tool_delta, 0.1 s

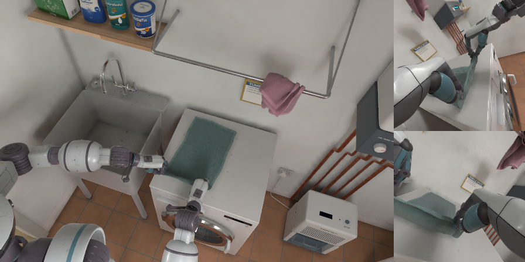R 67 1299 558, 18 85 50, 38 -53 76, 0, tips 21 48 154, 31 66 155, 5 65 154. L -133 1293 628, 25 96 7, -94 26 -24, 0, tips 19 -44 155, 26 -60 153, 6 -60 154. Camera 2265, 3 83 56, 100 -4 0

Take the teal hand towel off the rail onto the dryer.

R495467509509500500500t504531487i498481491m501491496 L521519522494501498500t505468488i503515493m501508495
